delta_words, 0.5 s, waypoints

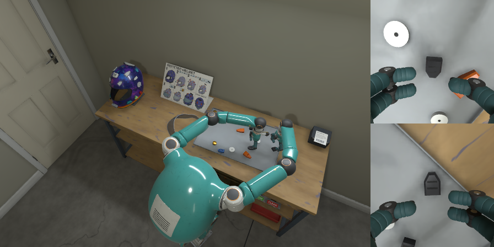R 559 1352 844, -2 100 0, 32 0 -95, 38, tips 0 -28 130, 12 27 131, -12 26 131. L 407 1351 862, -1 100 0, -8 0 -100, 38, tips 0 28 129, 12 -27 131, -12 -27 131. Base. Camera 2211, -4 79 62, 100 5 0

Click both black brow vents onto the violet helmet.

R left 1 down 3 tipaway 0 open 1t500500499i500499500m500500500 L right 2 down 5 near 1 tipaway 0 open 1t500501500i500500500m500500500 B500500500
